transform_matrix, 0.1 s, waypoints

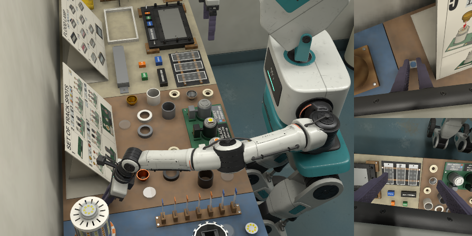R 310 -370 268, 0 0 -100, 0 100 0, 128. L 736 241 20, 42 -6 -90, -13 -99 0, 18. Base. Camera 571 1162 1422, -6 -67 -74, -100 9 0
right matrix: -1.000 0.000 0.000 0.310 0.000 1.000 0.000 -0.370 0.000 0.000 -1.000 0.268; gripper: 0.128
left matrix: 0.897 -0.131 0.422 0.736 -0.119 -0.991 -0.056 0.241 0.426 0.000 -0.905 0.020; gripper: 0.018
base: 0.000 0.000 0.000

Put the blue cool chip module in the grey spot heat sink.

right matrix: -1.000 0.000 0.000 0.310 0.000 1.000 0.000 -0.369 0.000 0.000 -1.000 0.268
left matrix: 0.896 -0.138 0.422 0.729 -0.125 -0.990 -0.059 0.233 0.426 0.000 -0.905 0.110; gripper: 0.013
